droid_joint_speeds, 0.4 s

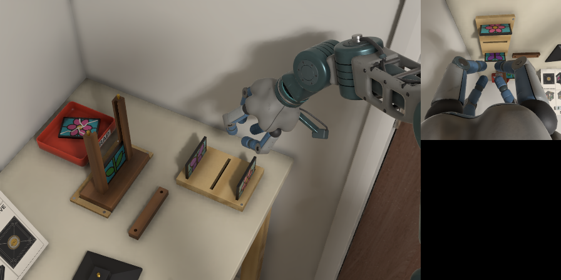R joints 123 -101 19 103 -19 33 -67, 451 -227 182, 46 12 -88, 43 84 34, 30, tips 0 -25 157, 24 0 157, 0 25 157, -23 0 157. Torso joints 584. Base. Camera -13 368 1064, 43 -46 -77, -72 -69 1

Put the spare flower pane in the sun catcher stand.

[0.05, -0.03, 0.13, 0.25, 0.09, -0.20, -0.27, 0.81, 0.000, 0.000, 0.000, 0.004, 0.000, 0.002, 0.000, 0.003, 0.001, -0.007, 0.000, 0.000, 0.000, 0.000, 0.000, 0.000]
